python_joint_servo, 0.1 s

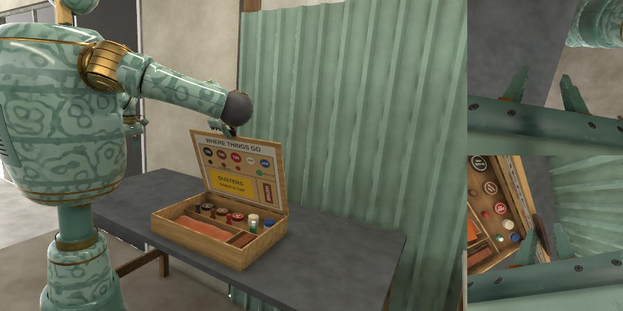R joints 65 49 -70 118 64 -91 0, 521 -199 407, 67 5 -74, 73 6 68, 28. L joints 89 46 -113 130 97 -85 28, 305 176 296, 0 0 -100, -100 -10 0, 50. Torso joints 541. Base. Camera -371 -969 599, 74 63 -23, 65 -76 4
right.servo_j([1.136, 0.848, -1.230, 2.052, 1.126, -1.593, -0.008])
right.gripper.move(0.028)
left.servo_j([1.549, 0.796, -1.980, 2.263, 1.688, -1.491, 0.482])
left.gripper.move(0.050)
torso.move(0.541)
base.move(0.000, 0.000, 0.000)

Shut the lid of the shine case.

right.servo_j([1.106, 0.881, -1.239, 2.125, 1.103, -1.611, 0.041])
right.gripper.move(0.024)
